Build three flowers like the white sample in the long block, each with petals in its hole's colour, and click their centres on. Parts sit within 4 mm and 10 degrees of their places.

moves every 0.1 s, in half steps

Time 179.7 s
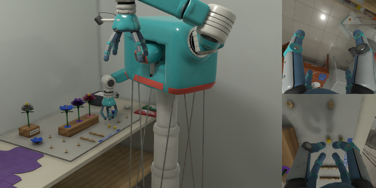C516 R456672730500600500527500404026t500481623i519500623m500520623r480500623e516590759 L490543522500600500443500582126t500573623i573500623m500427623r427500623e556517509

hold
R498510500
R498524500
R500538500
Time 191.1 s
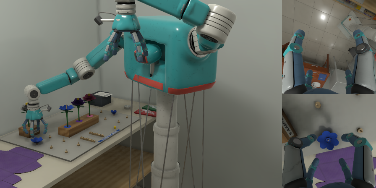C516 R366671671500600500500500400076t500455623i544500623m500545623r456500623e426593704 L490543522500600500443500582126t500573623i573500623m500427623r427500623e556517509

hold
hold
hold
R502496500
L502502502e498514498
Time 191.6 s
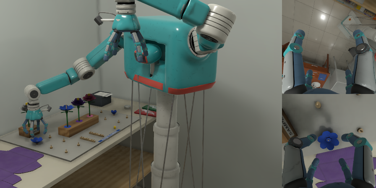C516 R366671671500600500500500400076t500455623i544500623m500545623r456500623e426594704 L490543522500600500443500582126t500573623i573500623m500427623r427500623e556517509

Re502516511 L502510502e492528497
R500496502e502524514 L502520500e492538497
R500494500e501528518 L502526500e492544497
R500494500e499528518 L502530500e494546497
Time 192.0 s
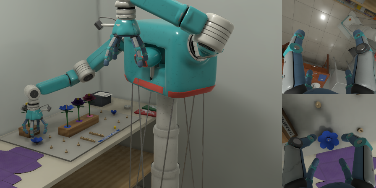C516 R366670671500600500500500400076t500455623i544500623m500545623r456500623e426598707 L490547522500600501443500582126t500573623i573500623m500427623r427500623e555525509

Re499530518 L502532502e496542499
Re499528516 L502530502e498536500
Re500526512 L502526502e498530500
R500498500e499520508 L502520500e500524500
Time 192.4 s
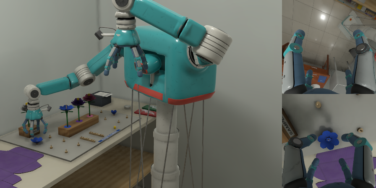C516 R366670671500600500500500400076t500455623i544500623m500545623r456500623e426604710 L490555522500600500443500582126t500573623i573500623m500427623r427500623e554533508

Re499510506 L502512500e500516498
hold
hold
hold
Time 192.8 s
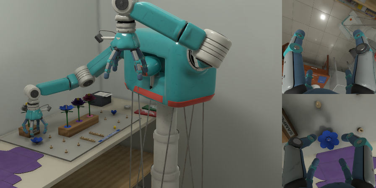C516 R366670671500600500500500400076t500455623i544500623m500545623r456500623e426606711 L490556522500600500443500582126t500573623i573500623m500427623r427500623e554535508

R502500500
R502508502
R504518503
R503532505
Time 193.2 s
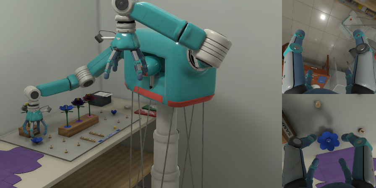C516 R366673671500600500500500400076t500455623i544500623m500545623r456500623e426606710 L490556522500600500443500582126t500573623i573500623m500427623r427500623e554535508

R503542507
R504542503
R502538500
R502528502
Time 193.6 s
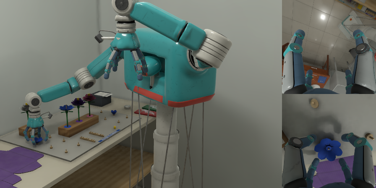C516 R366682672500600500500500400076t500455623i544500623m500545623r456500623e427607706 L490556522500600500443500582126t500573623i573500623m500427623r427500623e554535508

R502518502
R502508502
hold
hold
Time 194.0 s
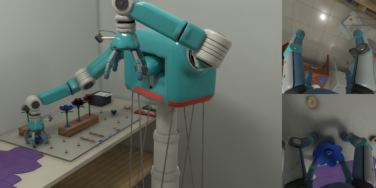C516 R366685672500600500500500400076t500455623i544500623m500545623r456500623e427608705 L490556522500600500443500582126t500573623i573500623m500427623r427500623e554535508

hold
Rt500508500i492500500m500492500r508500500
Rt500512500i488500500m500488500r512500500
Rt500512500i488500500m500488500r512500500
Ri489500500m500489500r511500500
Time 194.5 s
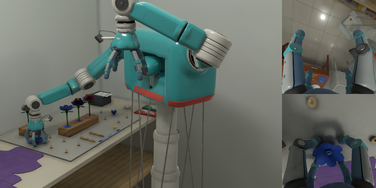C516 R366685672500600500500500400054t500467623i534500623m500534623r466500623e427608705 L490556522500600500443500582126t500573623i573500623m500427623r427500623e554535508

Rt500504499i494500499m500495499r506500499
Rt500503500i497500500m500498500r502500500
Ri497500499m500498499r502500499
Rt500503499i495500499m500496499r504500499
Rt500501500i499500500m500499500r501500500
